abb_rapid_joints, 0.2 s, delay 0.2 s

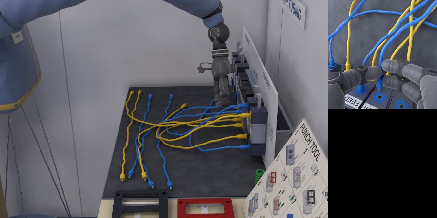R joints 113 9 -133 80 -74 17 61, 900 -153 106, 6 -36 -93, -3 93 -36, 0, tips 0 -13 160, 15 8 161, -15 12 160. Torso joints 648. Base. Camera 774 -1792 821, -5 91 -40, 100 4 -3
MoveAbsJ [113.5,8.9,-132.9,80.3,-74.5,17.3,61.5], vmax, fine, tool0;
g_MoveTo 0.0;
Set_thumb [0.0,-12.6,160.0];
Set_index [15.2,8.1,160.5];
Set_middle [-15.2,11.5,159.6];
Set_torso [648.1];
Set_base [0.0,0.0,0.0];

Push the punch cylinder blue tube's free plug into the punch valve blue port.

MoveAbsJ [113.9,9.2,-132.9,80.7,-73.0,15.5,59.4], vmax, fine, tool0;
g_MoveTo 0.1;
Set_thumb [0.0,-6.0,156.0];
Set_index [15.2,3.4,157.9];
Set_middle [-15.2,8.1,158.6];
Set_base [0.2,0.0,0.0];
